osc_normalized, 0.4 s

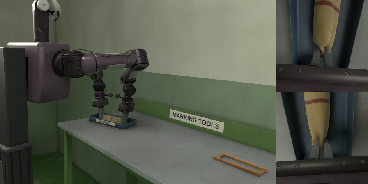R 522 -139 908, -1 14 -99, 100 6 0, 8. L 512 50 907, 1 -14 -99, -100 -5 0, 7. Base. Camera -598 -1065 1326, 79 59 -15, 60 -80 3

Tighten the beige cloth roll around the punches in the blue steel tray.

[0.000, 0.000, 0.000, 0.000, 0.000, 0.000, 0.43, 0.002, 0.002, -0.004, 0.000, 0.000, 0.000, 0.38, 0.000, 0.000, 0.000]
